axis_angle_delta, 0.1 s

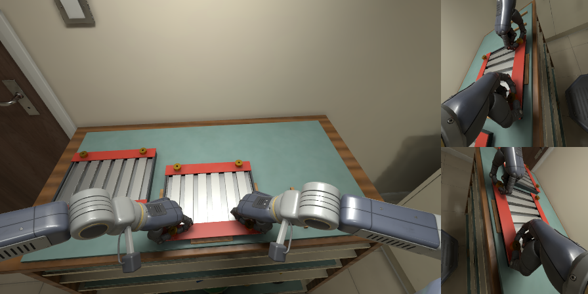R 349 -101 896, 0 0 -100, 63 78 0, 9, tips 11 30 107, 18 64 108, 6 45 63, -10 42 56, -22 42 51. L 347 100 894, -1 0 -100, -48 87 1, 5, tips 21 -33 106, 23 -62 107, 6 -45 63, -10 -43 56, -22 -42 51. Base. Camera 113 -6 1455, 69 -5 -72, -8 -100 0

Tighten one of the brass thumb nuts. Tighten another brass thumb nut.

right position: 0.0 -0.1 0.0; rotation: 0.00 0.00 -1.00 12.3; gripper: 0.0; thumb: 1.1 1.7 -1.0; index: 0.4 -1.8 -1.1; middle: 0.0 0.0 0.0; ring: 0.0 0.0 0.0; little: 0.1 -0.1 0.1
left position: 0.0 0.0 0.1; rotation: -0.14 0.16 -0.98 0.2; gripper: 0.0; thumb: 0.0 -1.6 -0.9; index: -0.2 1.4 -0.9; middle: 0.0 0.0 0.0; ring: 0.0 0.1 0.0; little: 0.1 0.0 0.0
base: 0.0 0.0 0.0
